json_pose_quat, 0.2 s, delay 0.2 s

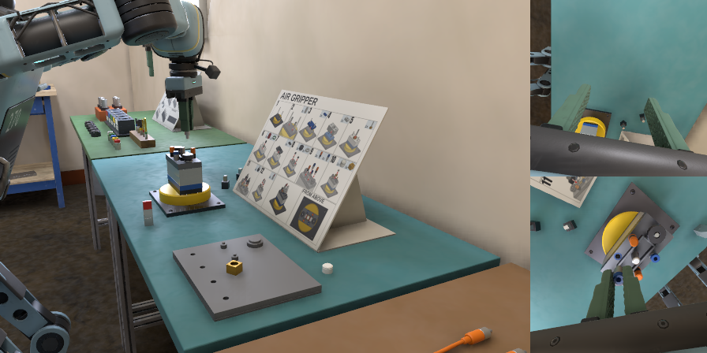R 469 52 189, 0 1 -100, -49 -87 -1, 12. L 441 363 304, 0 0 -100, 99 17 0, 68. Base. Camera 359 -1083 381, 25 93 -28, 96 -27 -1
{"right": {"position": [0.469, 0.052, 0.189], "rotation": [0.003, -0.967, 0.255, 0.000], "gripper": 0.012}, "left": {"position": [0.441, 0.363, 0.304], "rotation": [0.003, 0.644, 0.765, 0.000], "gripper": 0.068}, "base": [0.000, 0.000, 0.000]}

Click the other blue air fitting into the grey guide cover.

{"right": {"position": [0.469, 0.053, 0.167], "rotation": [0.003, -0.966, 0.259, 0.000], "gripper": 0.000}, "left": {"position": [0.441, 0.362, 0.305], "rotation": [0.003, 0.644, 0.765, -0.001]}}
